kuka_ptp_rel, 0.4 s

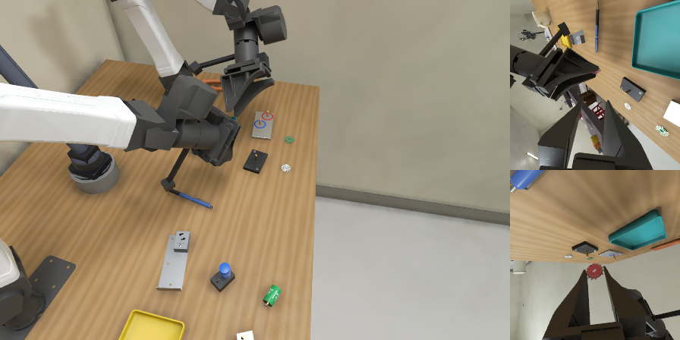R joints 58 11 114 5 84 -3, 290 104 85, 31 71 -63, -91 42 3, 29. L joints -9 -20 132 48 35 -2, 279 195 142, 33 -78 -53, 23 62 -75, 38. Camera 479 -326 597, -16 62 -77, 95 30 4

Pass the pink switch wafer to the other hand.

R: PTP_REL {A1 -1.39, A2 7.10, A3 -6.10, A4 3.57, A5 0.60, A6 -0.99}
R: GRIP(28.5)
L: PTP_REL {A1 -8.25, A2 -5.16, A3 -3.95, A4 7.30, A5 9.06, A6 -12.55}
